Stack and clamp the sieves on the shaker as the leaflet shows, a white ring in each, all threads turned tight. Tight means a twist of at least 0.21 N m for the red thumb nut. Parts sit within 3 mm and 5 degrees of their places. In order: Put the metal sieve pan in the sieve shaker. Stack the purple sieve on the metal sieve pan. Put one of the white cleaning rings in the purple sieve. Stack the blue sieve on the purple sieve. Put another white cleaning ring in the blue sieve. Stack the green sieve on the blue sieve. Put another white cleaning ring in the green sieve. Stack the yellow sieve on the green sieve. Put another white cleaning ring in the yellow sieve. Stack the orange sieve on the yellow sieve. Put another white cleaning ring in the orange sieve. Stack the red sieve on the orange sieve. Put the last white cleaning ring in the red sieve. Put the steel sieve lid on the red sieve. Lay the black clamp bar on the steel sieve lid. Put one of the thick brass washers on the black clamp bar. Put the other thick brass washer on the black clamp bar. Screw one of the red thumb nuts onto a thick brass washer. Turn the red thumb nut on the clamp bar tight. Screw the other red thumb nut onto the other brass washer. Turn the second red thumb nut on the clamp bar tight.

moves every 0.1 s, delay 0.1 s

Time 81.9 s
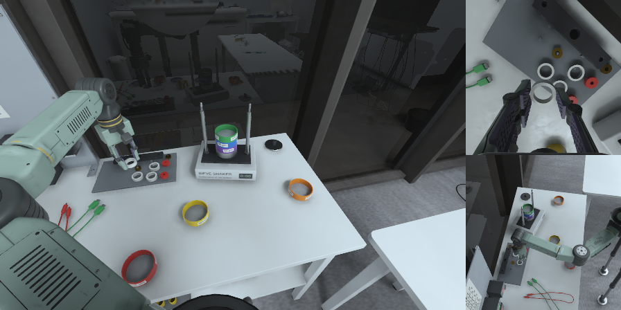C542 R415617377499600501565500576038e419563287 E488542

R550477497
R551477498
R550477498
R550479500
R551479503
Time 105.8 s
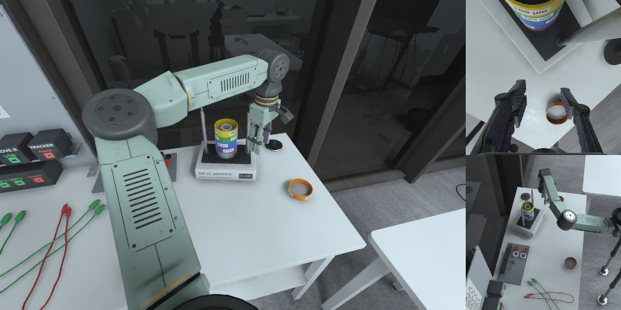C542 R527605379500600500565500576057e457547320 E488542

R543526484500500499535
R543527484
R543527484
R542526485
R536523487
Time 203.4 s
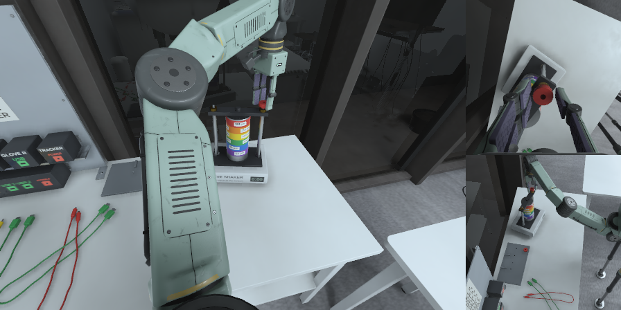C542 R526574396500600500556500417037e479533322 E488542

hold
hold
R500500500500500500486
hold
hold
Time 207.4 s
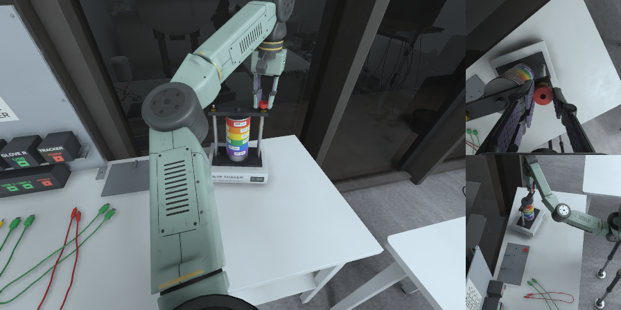C542 R526574396500600500592500460027e477548328 E488542

R500500500500500500500
R500500500500500500510
hold
hold
hold
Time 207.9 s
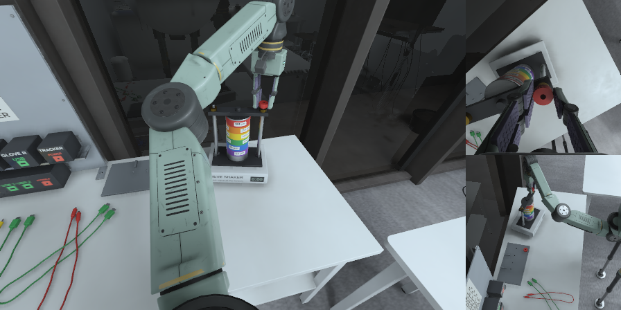C542 R526574396500600500591500459034e477548328 E488542

R500500500500497500500
R500500500500479500500
R500500500500459500500
R500500500500450500500
R500500500500449500500
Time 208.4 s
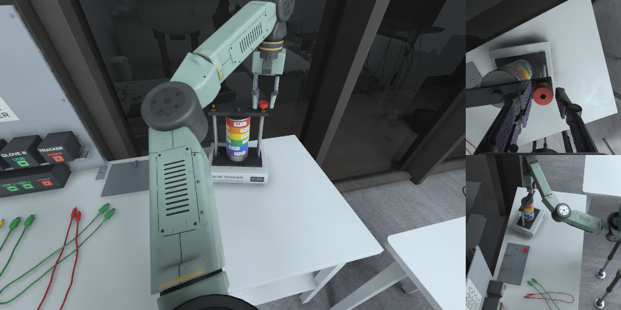C542 R526574396500600500599500490037e477547328 E488542

R500500501500449500500
R500500501500449500500
R500500500500450500500
R500500500500450500500
R500500500500449500500
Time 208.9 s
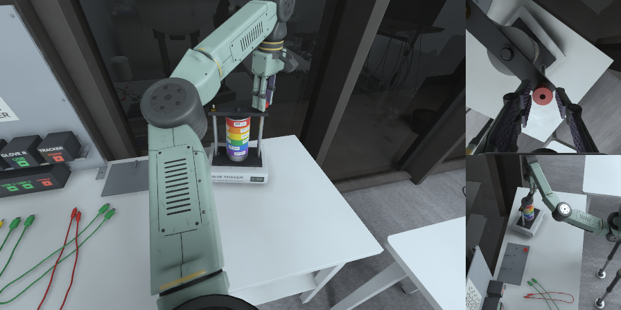C542 R526574396500600500564500577037e478546328 E488542

R500500500500448500500
R499500500500449500500
R499500500500449500500
R500500500501449500500
R500500500501448500500
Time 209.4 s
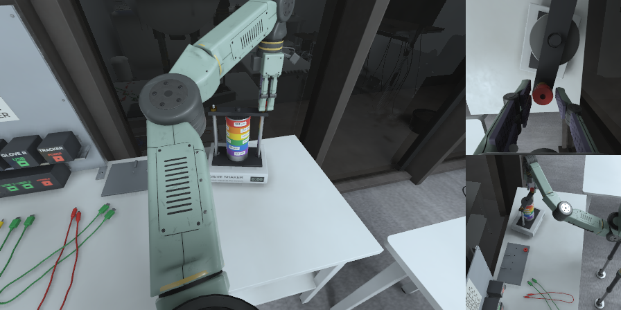C542 R526574396500600500473500596037e478543327 E488542

R499500500500450500500
R499500500500449499500
R500499500500449500500
R500500499500449500500e501498500
R501500499500449500500
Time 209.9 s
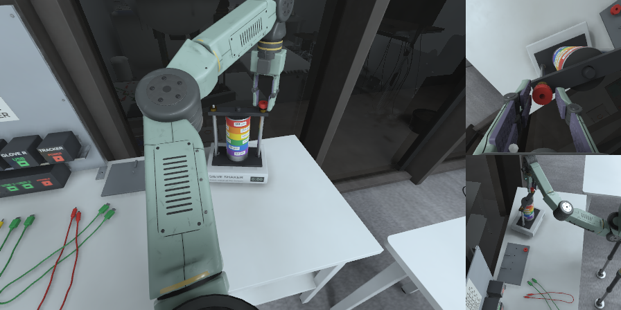C542 R526574396500600500405500531038e478541325 E488542

R500500500500450500500
R500500500500449500500
R500500500500448500500
R500500500501449500500
R500500500500450500500
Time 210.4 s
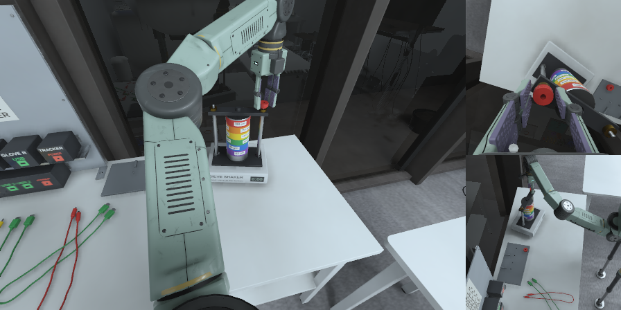C542 R526574396500600500421500438037e478539324 E488542

R500500499500448500500
R501500500500449500500
R500499500500449500500
R500500500500450500500
R500500500500458500500
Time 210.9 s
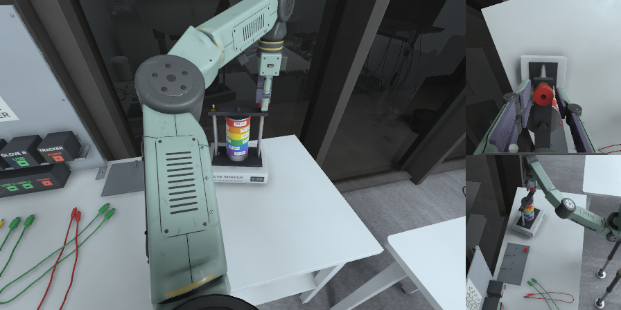C542 R526574396500600500507500400037e479535323 E488542

R500500500500467500500
R500500500500477500500
R500500500500485500500
R500500500500493500500
hold
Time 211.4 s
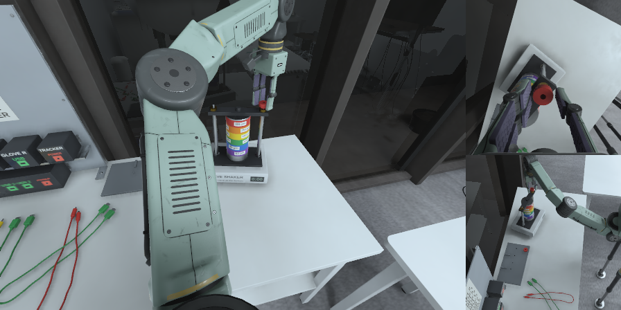C542 R526574396500600500560500420037e479533322 E488542

hold
R500500500500500500486
hold
hold
hold
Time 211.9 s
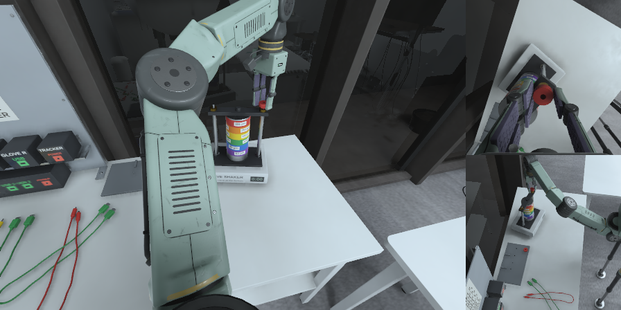C542 R526574396500600500561500421028e479533322 E488542

hold
hold
R500500500500512500494
R500500500500534500500
R500500500500549500500
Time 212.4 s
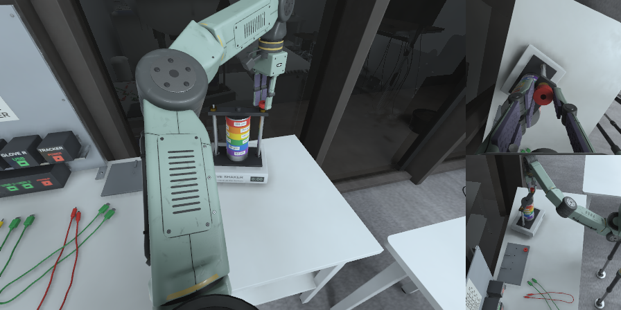C542 R526574396500600500548500412028e479534322 E488542

R500500500500553500500
R500500500500554500500
R500500500500554500500
R500500500500554499500
R500500500500555500500
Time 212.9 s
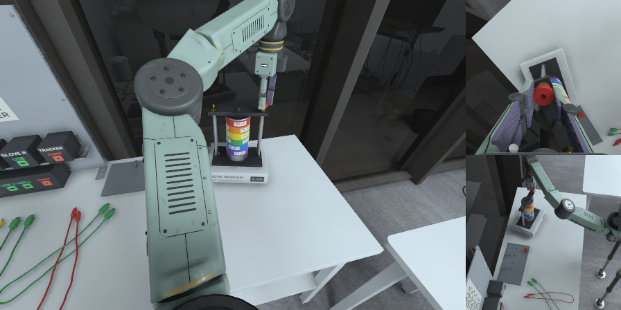C542 R526574396500600500451500413028e478537323 E488542

R500500500500554500500
R500500500500553500500
R500500500500553500500
R500500500500554500500
R500500500499555500500
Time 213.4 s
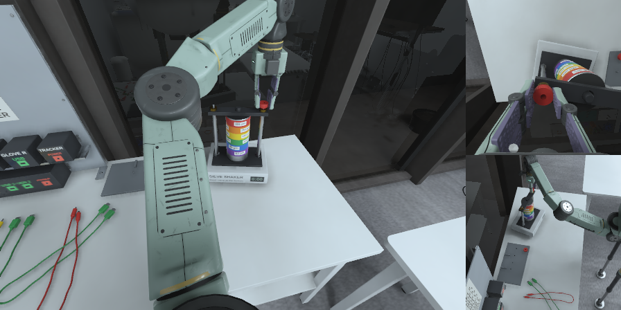C542 R526574396500600500400500498028e477540325 E488542

R500500501500554500500
R500500501500554500500
R500500501500554500500
R500500500500554500500
R500500500500555500500
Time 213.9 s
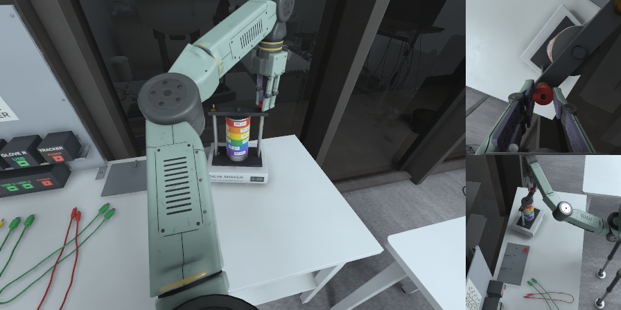C542 R526574396500600500447500585027e477543327 E488542

R500500500500554500500
R500500501500555500500
R500500501500554500500
R500500501500554500500
R500500501500554500500
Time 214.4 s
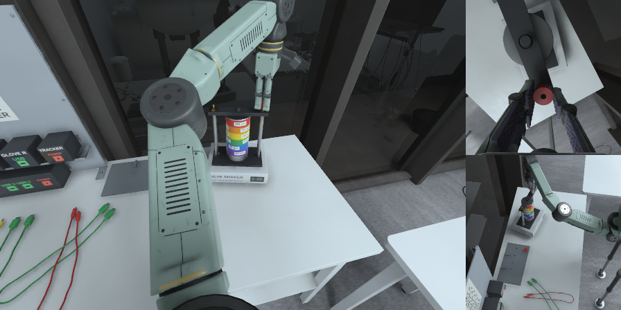C542 R526574396500600500546500589027e477546328 E488542

R500500501500553500500
R500500501500555500500
R500500500500553500500
R500500500500555500500
R501500500500554500500
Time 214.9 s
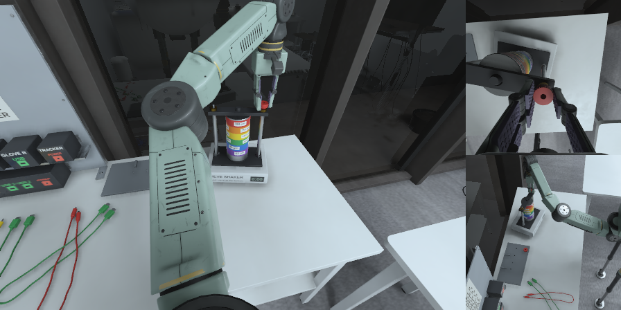C542 R526574396500600500600500506027e477547328 E488542

R501500500500541500500
R501500500500520500500
R501500500500505500500
hold
hold
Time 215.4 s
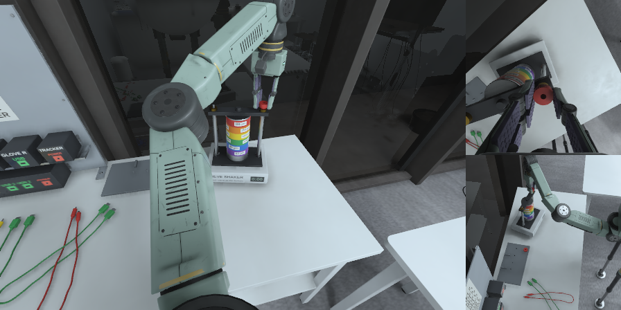C542 R526574396500600500591500459027e478548329 E488542

R500500500500500500510
hold
hold
hold
R500500500500488500500
R500500501500467500500
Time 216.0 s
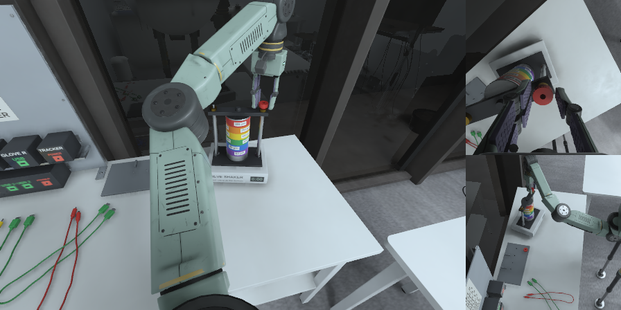C542 R526574396500600500591500459037e477548329 E488542

R500499501500454500500
R500500500500451500500
R500500500500449500500
R500500500500449500500
R500500500501450500500
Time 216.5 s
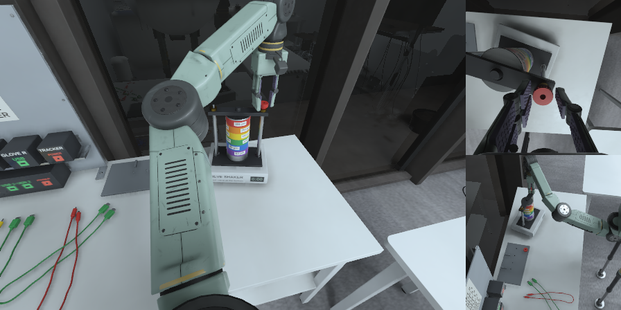C542 R526574396500600500592500538037e478547328 E488542

R500500500501449500500
R500500500500449500500
R499500500500449500500
R499500500500449499500
R499500500500449499500
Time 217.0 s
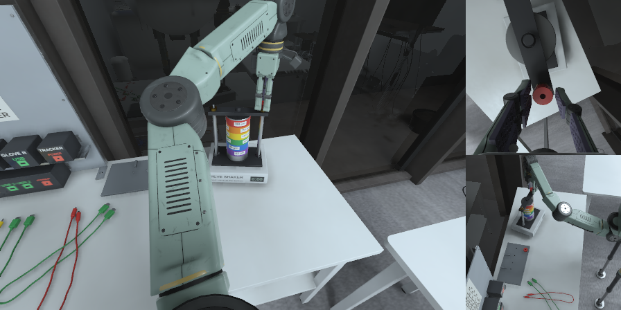C542 R526574396499600500521500598037e478545327 E488542

R500500500500450500500
R500500500500450500500
R500500500500449500500
R499500500500450500500
R500500500500450500500e500499499
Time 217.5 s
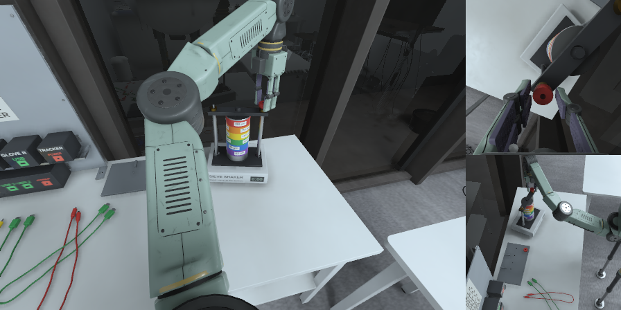C542 R526574396500600500430500572037e477542326 E488542

R500499500500448500500
R500500500500448500500
R500500500500450500500
R500500499500449500500
R500500499500448500500
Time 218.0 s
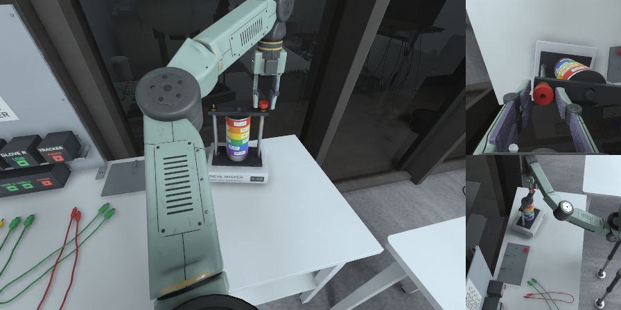C542 R526574396500600500401500483037e477540325 E488542

R500500500500449500500
R501499500500449500500
R501500500500450500500
R500500500500449500500
R500500500500448500500
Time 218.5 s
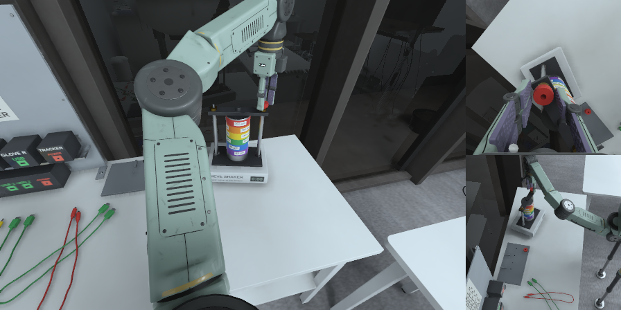C542 R526574396500600500458500409037e478537324 E488542

R500500500500449500500
R500500500500455500500
R500500500500461500500
R500500500500471500500
R500500500500481500500
